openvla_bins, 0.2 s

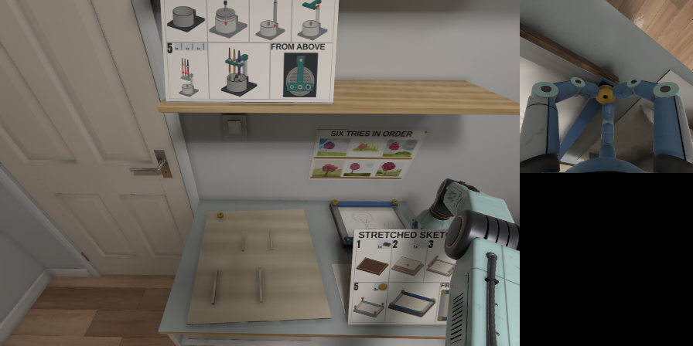R 614 257 848, 1 77 63, 1 63 -77, 21, tips 0 -19 131, 16 9 130, -14 11 131. Base. Camera 771, 0 -78 -63

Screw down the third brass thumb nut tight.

128 128 128 128 131 129 11 128 128 128 128 128 128 128 128 128 128 128 128
